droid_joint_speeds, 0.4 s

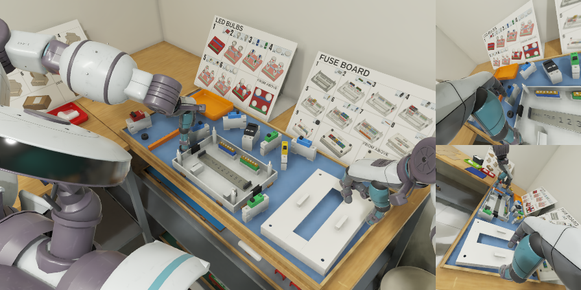R joints 129 92 -81 120 114 -68 -28, 564 -408 161, -1 0 -100, 57 82 0, 30, tips 21 23 153, 22 93 155, 9 54 92. L joints 156 42 -117 126 66 -81 105, 684 127 121, 2 3 -100, -94 -34 -2, 64, tips 22 -1 153, 22 -115 155, 8 -54 93. Torso joints 280. Camera -44 -398 824, 66 38 -65, 46 -89 -6

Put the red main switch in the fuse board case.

[0.00, 0.00, 0.00, 0.00, 0.00, 0.00, 0.00, 0.75, 0.000, 0.000, 0.000, 0.000, 0.000, 0.000, 0.000, 0.000, 0.000, -0.14, 0.74, 0.13, -0.12, -0.02, 0.59, -1.48, 0.47, 0.000, 0.000, 0.000, 0.000, 0.000, 0.000, 0.000, 0.000, 0.000, 0.001]
